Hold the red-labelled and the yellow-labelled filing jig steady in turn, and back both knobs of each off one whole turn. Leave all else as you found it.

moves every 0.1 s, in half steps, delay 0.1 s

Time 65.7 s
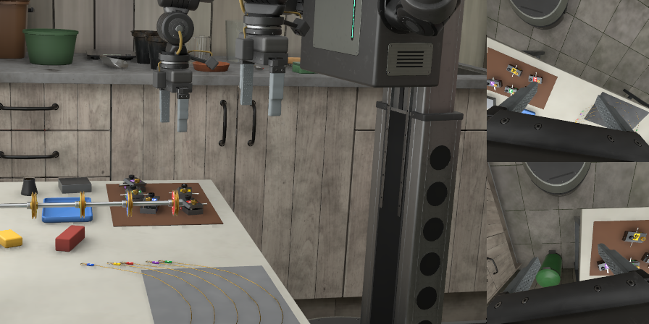C513 R465582698500600500540500408110e459502756 L510556604500600500539500408110e569470594

hold
B501500505
B504500518
L501500499 B509500536
R502500496 B513501552
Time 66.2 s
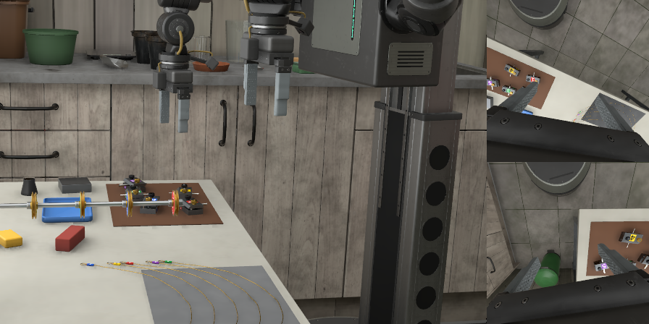C513 R466582694500600500543500410110e458502753 L514556602500600500542500409110e571470594

L503502495 B516501564
R502500493 B517501567
B516501566
B515501561
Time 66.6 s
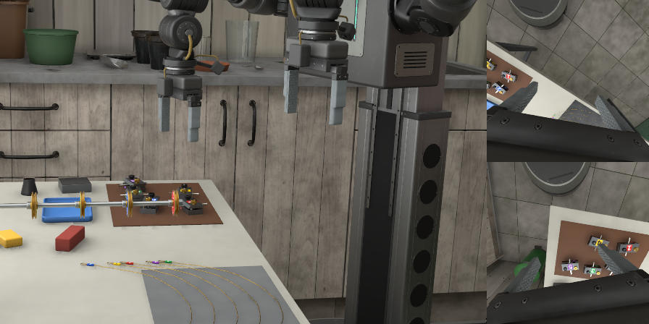C513 R471582669500600500558500419110e453502728 L535556587500600500558500419110e591470590

B512501550
R499500503 B509500535
R497500503 L498500501 B504500516
L497498503
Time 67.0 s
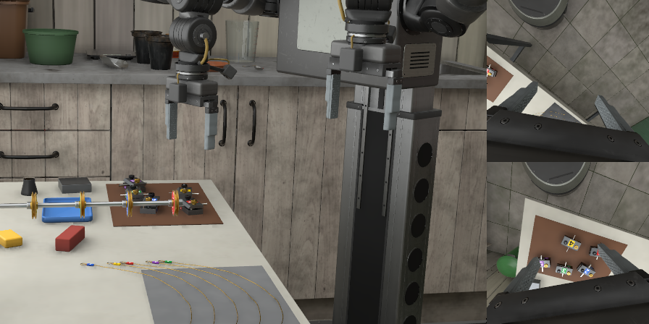C513 R478582652500600500568500427110e452502706 L552556580500600500568500427110e609470590

R496498506 L495498504
hold
R500500500
hold
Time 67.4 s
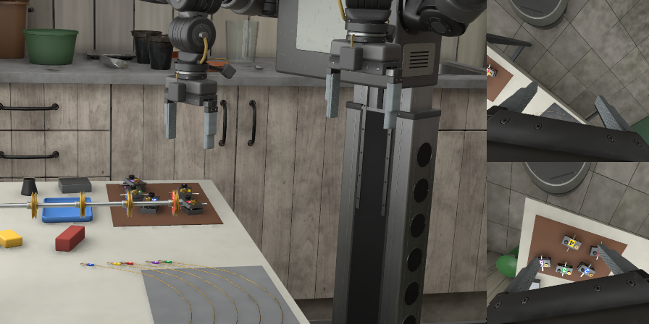C513 R477582653500600500568500427110e452502706 L551556580500600500568500427110e610470590

hold
hold
L497500503500506500500
R499502498497496499496e499490503 L493504505500518500495
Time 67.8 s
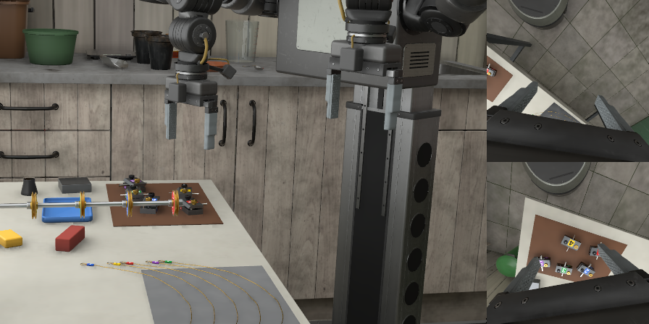C513 R477582653500600500568500427110e452502706 L551556580500600500568500427110e609470590

R499504496495490498500e491490510 L484510509500542500500
R498504494490486497493e485488517 L476516514500568500490
R498506494488480496500e482490520 L465520521500594500500
R495510493485478495495e481486523 L457524526500612500494
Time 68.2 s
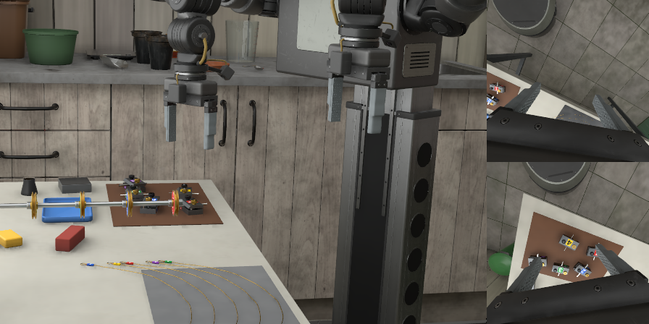C513 R477583652502600496573496432102e451501707 L548558582500600500541500409100e607470590

R496510491484474493500e480492525 L453528528500622500500e454514497
R496510491485476495496 L453530528500624500494
R496510491483476496500 L454530525500624500500e455522496
R498510490483474496496 L453528528501626502494e452518500
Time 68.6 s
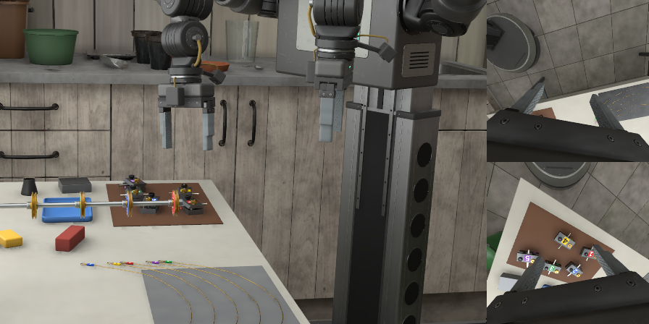C513 R476585650506599487583488445093e447499712 L539564587501600500463501407088e597472590

R498510490481474497500 L454528529501626502500
R497510488482476499495 L452528530500626500494
R497510488482476499500 L451528528498624501500e447516506
R500510489482476499496 L451528528500624500495e450526503
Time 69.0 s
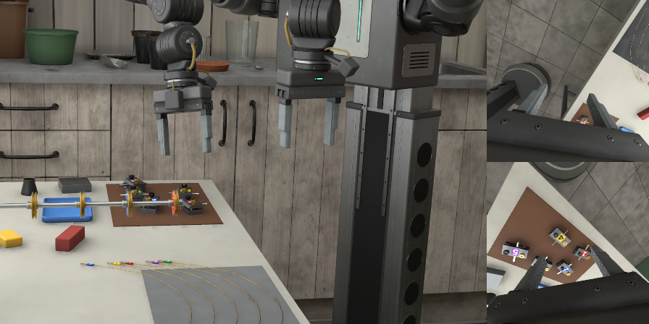C513 R476587648511597477590481462084e443502716 L530569593501600500406501466076e588474591

R500510489481476501500 L452528530501626502500
R499508487481476501495 L452528530501626502494
R499510487481476501500 L452528530501626502500
R499510487479476502496 L450528531500626500494e444518516
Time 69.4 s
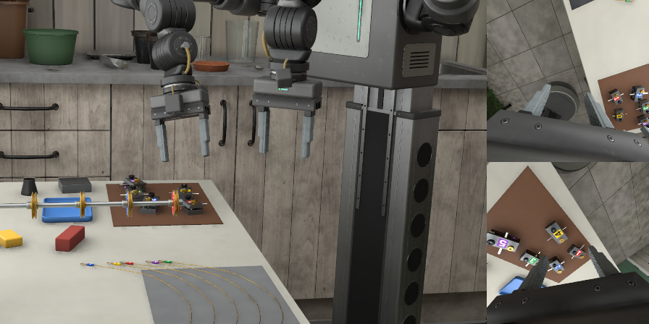C513 R476589646515593467595478480075e440505721 L521575598500600501411500546065e577478593

R499510487479476502500 L450528531498624501500
R499510487480478504496 L452530530498626501494
R501510487480478504500 L450528531501626502500e447514524
R501510487480478504495 L450528531501626502494e447520524
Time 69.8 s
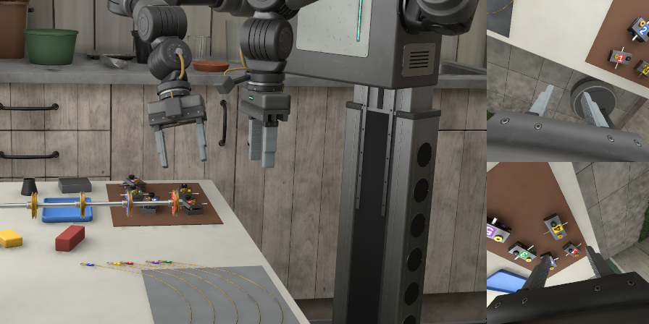C513 R476591643519589458598478498067e437510725 L511581604500600500476500597053e566481597

R501510487480478504500 L450528531500624500500e449526523
R501510487479478506496 L450530531500626500495e447522528
R503510486479478506500 L449528534500626500500e446518532
R503510486479480506495 L449528534501626502494e450522531
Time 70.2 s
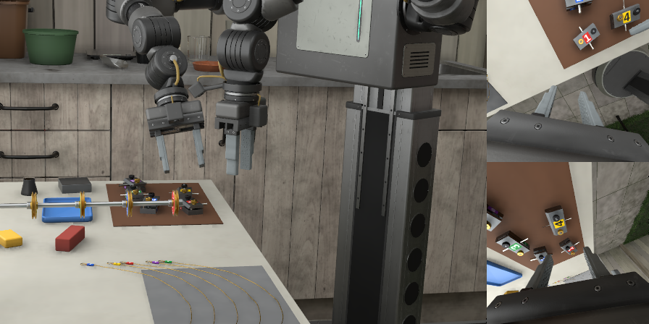C513 R476593640523583449597482515058e435514729 L501586610501600500555499583042e556485601

R502508484477480507500 L449528534501626502500e449524534
R502510484477480507496 L449530534500626500494e450528535
R502510484477480507500 L449528534500624500500
R502510484480482508497 L449528534500620500497
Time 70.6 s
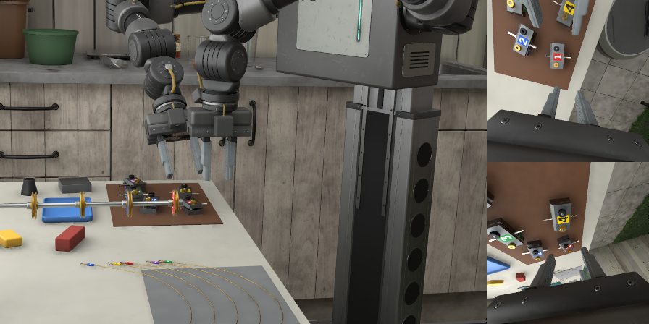C513 R476595637527576441595490531049e434519732 L492592617501600500599499515030e546489608

R503508486481486507500 L456524529501606502500
R502506488483488507500 L464518523501588502500e460496546
R502504495489492504500 L477512513501558502500e471486540
R503502497 L486506508498532501500e480482532
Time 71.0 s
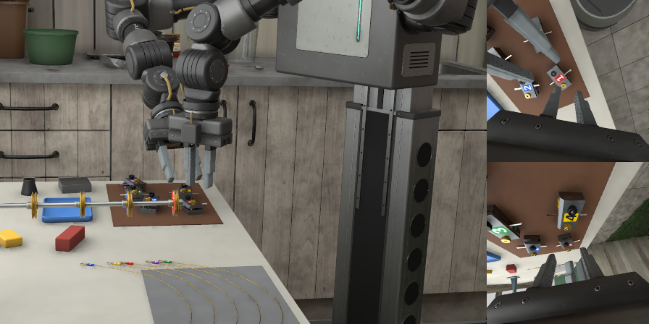C513 R477596635529570435591499540046e434523733 L483596622500600501587500451027e536491617

Le492488516
hold
hold
hold
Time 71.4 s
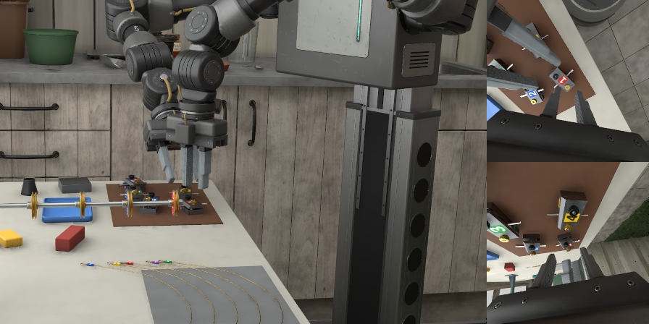C513 R477596635530570435591500541046e434524734 L482597622500600500582500443027e534488622

hold
R501520493 L500514500
R505540485500502500500e513526484 L500530500
R508550482e517532478 L500538500
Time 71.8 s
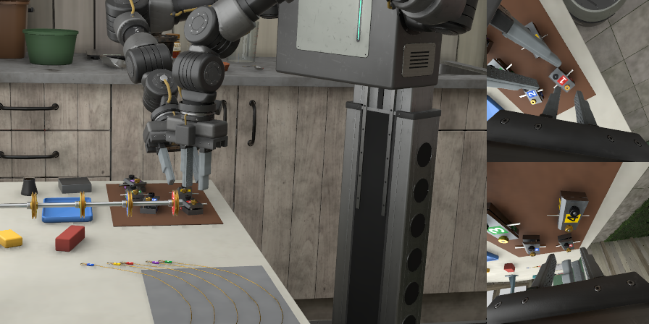C513 R477598634530570435591500541046e434525733 L482598623500600500583500444027e533489622

R506542483e515528483 L497534499
R504530490e512522487 L498524501
R502520495e508514493 L500514500
Re503504497
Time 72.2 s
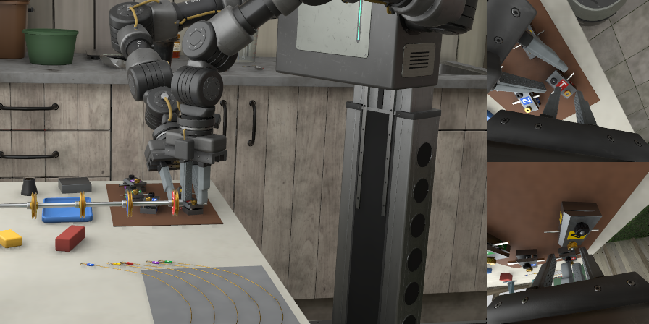C513 R478606631529570435591500540046e437531730 L482604622500600500583500443027e532494622

R502504499 L500502500
hold
R502500499500500500460 L500500500500500500473
R500500500500500500460
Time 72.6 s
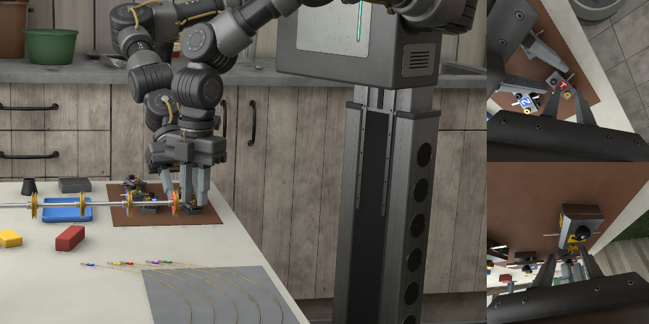C513 R478607631529570434592500540046e438531729 L482605622500600500583500444027e532495622

R500500500500500500460
R500498500500500500470
hold
hold
L500498500500496500500
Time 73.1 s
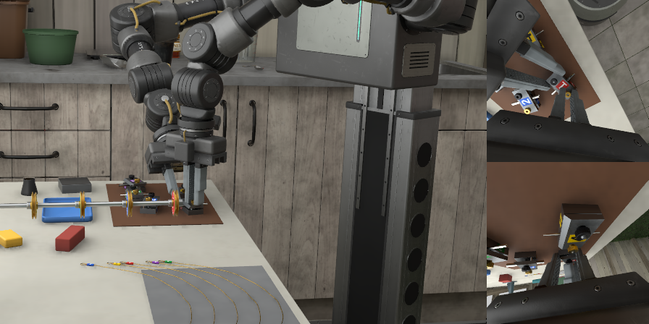C513 R478607631529570435592500540030e438531729 L482605622500600500582500443011e532495622

L500498500500474500500
L500500500500446500500
R501500502 L500500500500416500500
L500500500500398500500e513530478
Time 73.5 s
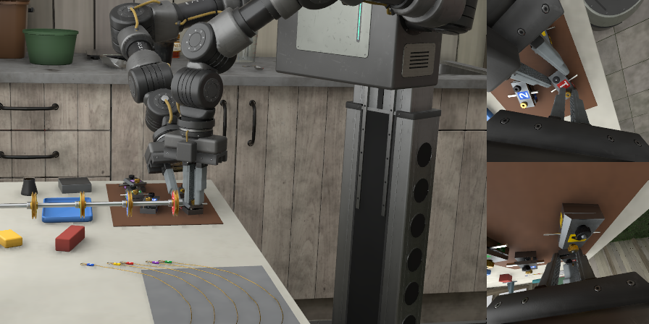C513 R478607631529570435592500540030e438531729 L482605622500600500593500464011e532496621

L500500500500388500500
L502498499500382500500
L502500499500382500500
L500500500500382500500
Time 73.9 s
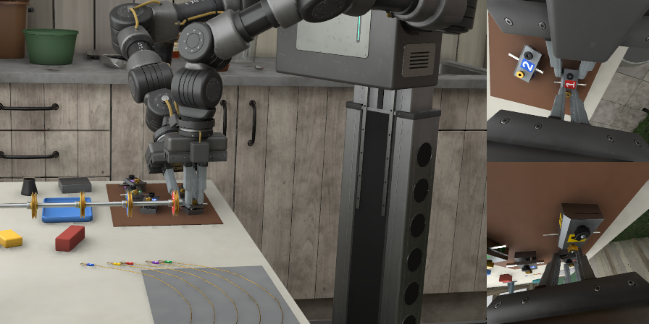C513 R478607631529570434592500540030e438531729 L482605622500600500593500537011e534502617

L500500500500382500500
L500500500500382500500
L500500500500382500500
L500500500500384500500
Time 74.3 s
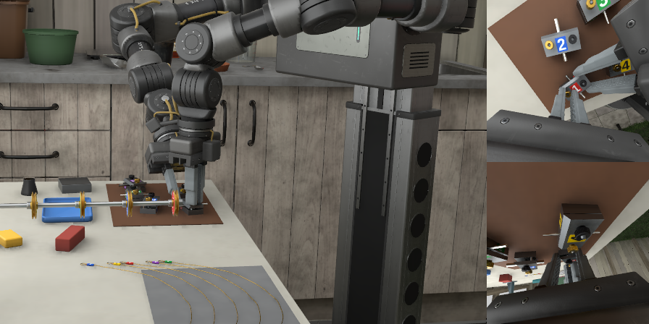C513 R478607631529570434592500540030e438531729 L482605622500600500538500592011e536507615

L500500500500384500500
L502500499500382500500e507514495
L502500499500380500500e501502497
L502500499500382500500e499496498
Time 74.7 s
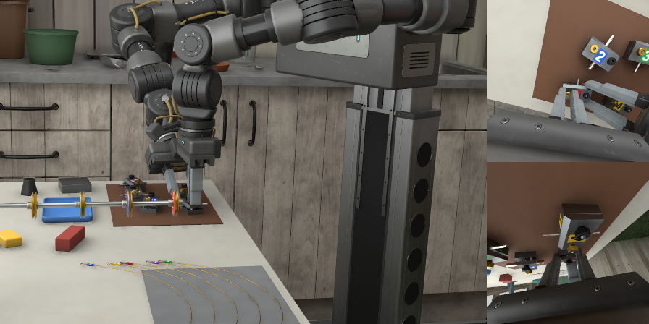C513 R478607631529570434592500540030e438531729 L482605622500600501462500593011e537512613

L500500500500382500500e497500499
L500500500500382500500e500498500
L500500500500382500500
L500500500500384500500e500498500
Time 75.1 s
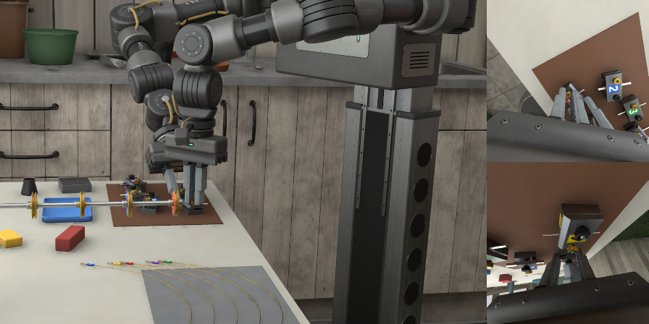C513 R478607631529570434592500540030e438531729 L482605622500600500408500539011e538512613

L500500500499382498500e498498505
L500500500499382498500e498498505
L500500500500382500500e500498500
L500500500500384500500
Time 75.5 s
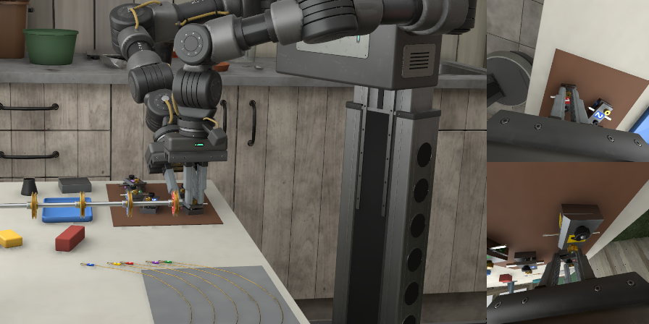C513 R478607631529570434592500540030e438531729 L482605622500600500407500462011e537512613

L502500499500382500500e502498499
L502500499500382500500e497496499
L500500500500382500500e498496501
L500500500500382500500e498498501
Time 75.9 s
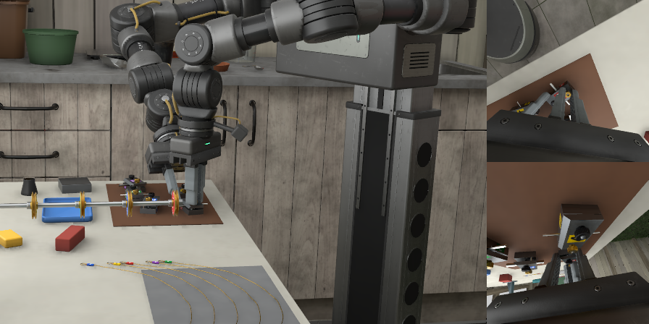C513 R478607631529570434592500540030e438531729 L482605622500600500461500408011e538512613

L500500500500382500500e498500501
L500500500500382500500e498498501
L500500500500382500500
L500500500500386500500
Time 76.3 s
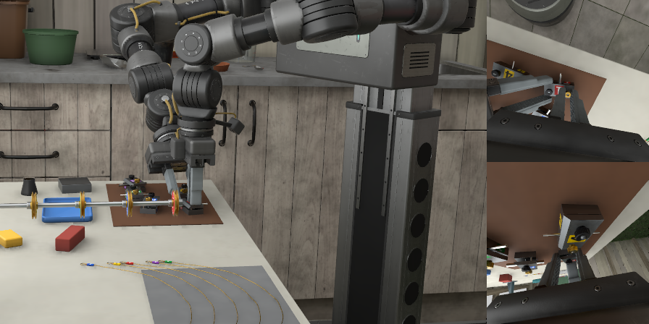C513 R478607631529570434592500540030e438531729 L482605622500600500538500407011e537512613

L502500499500398500500
L502500499500420500500
L502500499500452500500
hold
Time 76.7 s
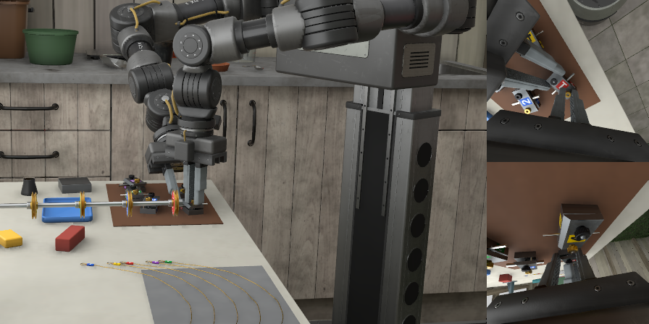C513 R478607631529570434592500540030e438531729 L482605622500600500585500447011e538516613

L500500500
hold
hold
R500500500500500500516 L500500500500500500515
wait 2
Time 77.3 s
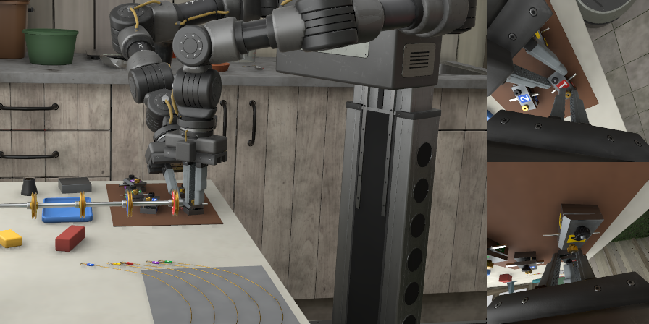C513 R478607631529570434592500540030e438531729 L482605622500600500587500451011e538517613

hold
R500498500
hold
R500488500 L500490500e502484499
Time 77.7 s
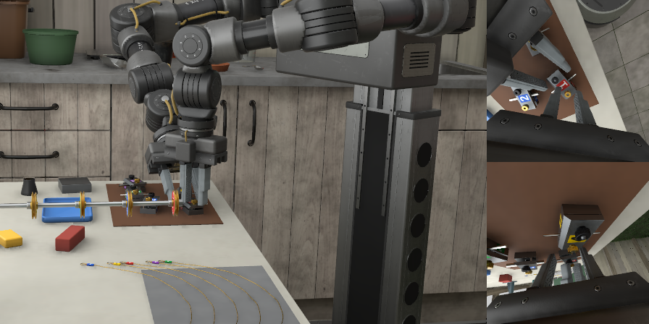C513 R478607631529570434592500540046e438531729 L482605622500600500587500451026e538517613

R500474500 L500472500503504501500e500470494
R500460500502502499500 L503460497505514502503e509464485
R499460503503506497500 L505458491511532506500e524466473
R498468505512514493497 L507468486515554511505e535476464
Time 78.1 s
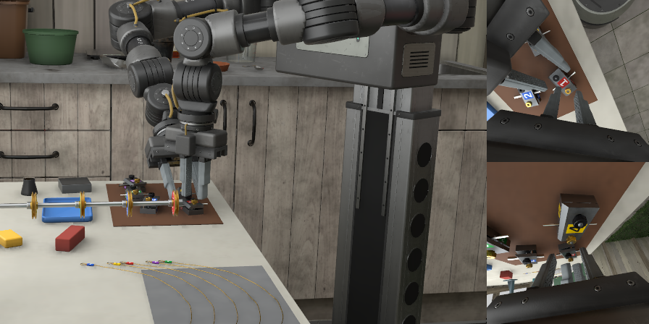C513 R478603631529570435592500540046e437528729 L482600622500600501585501448026e539512612

R496480510526524485500 L507480480523578519500e545482456
R496486510539538480500 L508492482526592526503
R496496512551552477496 L508498482526600533500
R496498510556564478493e533460437 L507502486523604540503
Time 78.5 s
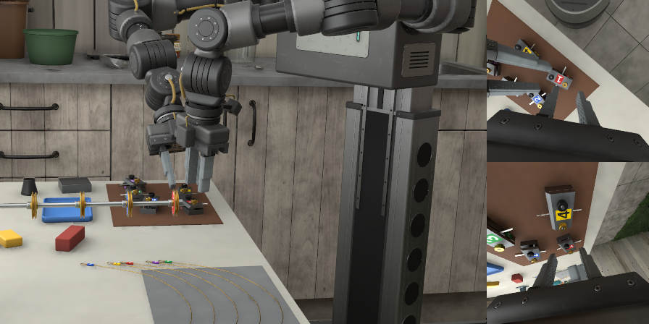C513 R477598632526577441596487525043e437523727 L483596619493598516553518417034e547509604

R497500508556568479500 L504504490521602547500
R499500503554572485497 L503506492517598553504
R502502499554576489500 L501506497515596559500
R503504492550578495496 L499508503513592564503
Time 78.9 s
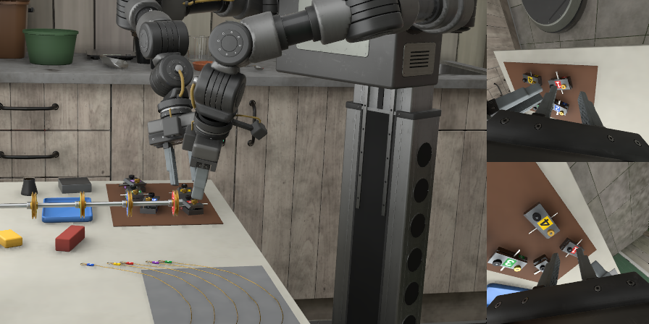C513 R477598634516591463593473474033e444517715 L484597617483591539482536408041e555510598

R506506489549578499500 L498510505511588569500
R507506486543572504500 L498510505508578568500
R508506484537564507500 L497508508506566562500
R507504486525548509500 L497506510504546548500
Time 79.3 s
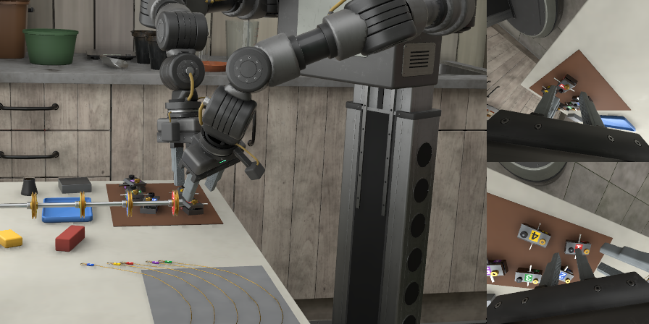C513 R478599632506599488566487426029e461515698 L484598618475577558423520440044e559515596

R505502491516530507500 L497504508503526529500
R503500497506514504497 L498502505502512514503
hold
hold
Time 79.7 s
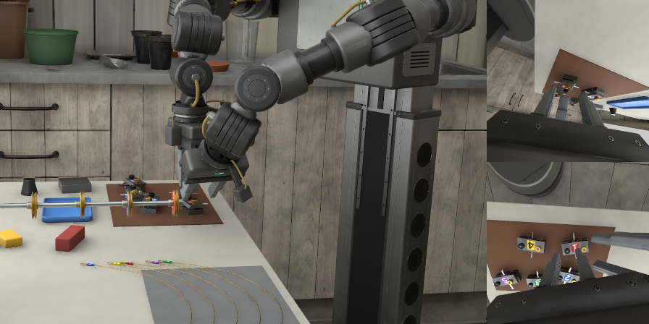C513 R479599630500600500547500412029e475515688 L484599619472569566408501460047e560518595

hold
hold
hold
hold
R499510503 L498514505500502500500
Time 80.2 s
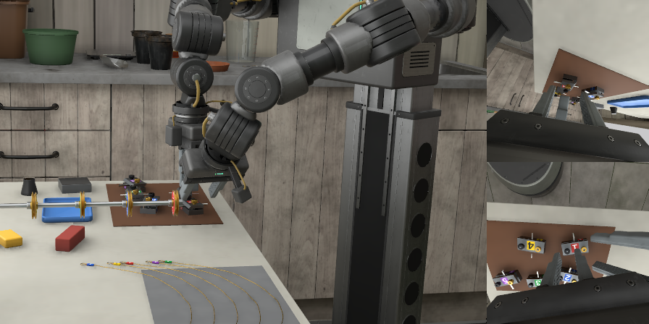C513 R479600630500600500547500412026e475515688 L484599619471569566408500460047e560519595

R501520502 L496528510
R501524502 L495536515
R500522500 L496532512
R500514500 L497522508
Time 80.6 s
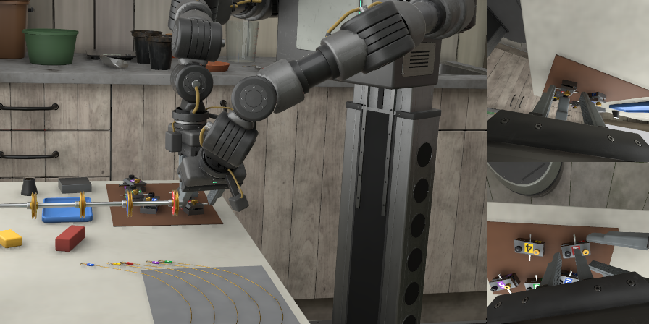C513 R479603630500600500547500412026e475517688 L483604621472569566408501461047e558521597

R500508500 L498512505
R500504500 L500506504
hold
hold
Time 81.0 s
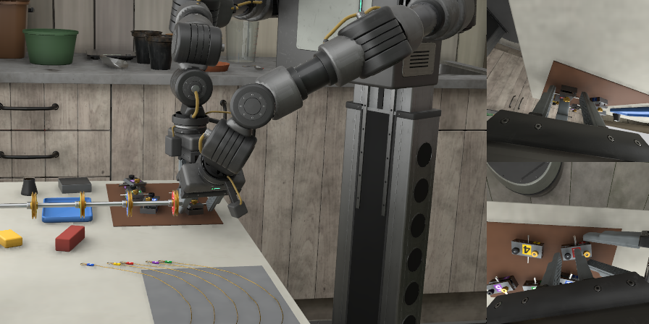C513 R479605630500600500547500412026e476519688 L482607622472569566408500461047e558524598

R501498502502500499474 L500500500500500500460
L500500500500500500460
L500500500500500500460
R500500500 L500500500500500500466
hold
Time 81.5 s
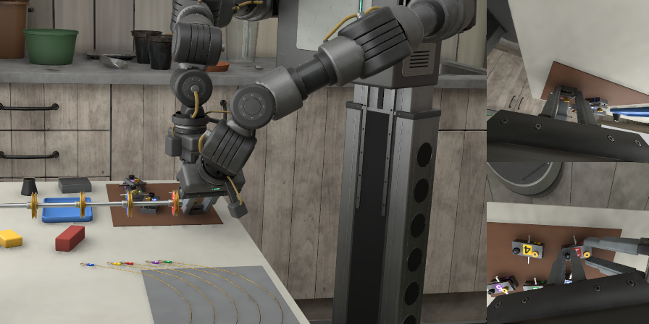C513 R479605630501600500547500412011e477519688 L482607622472569566408500461030e558524598

hold
R500500500500496500500
R500500500500474500500e498488501
R500500500500446500500 Le499492498
R500500500498416501500
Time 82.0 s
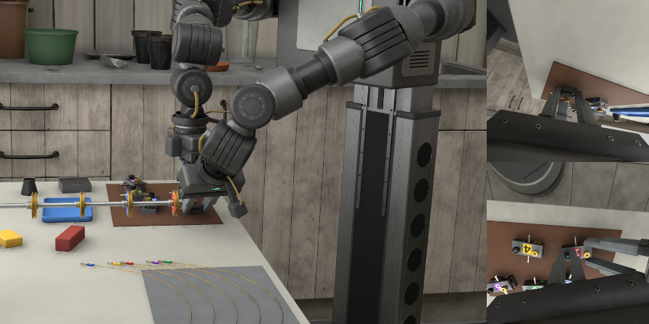C513 R479605630501600500552500414011e477518688 L482607622472569566408500461029e558524598

R500500500498396501500
R500500500500384500500
R500500500500384500500
R500500500500382500500
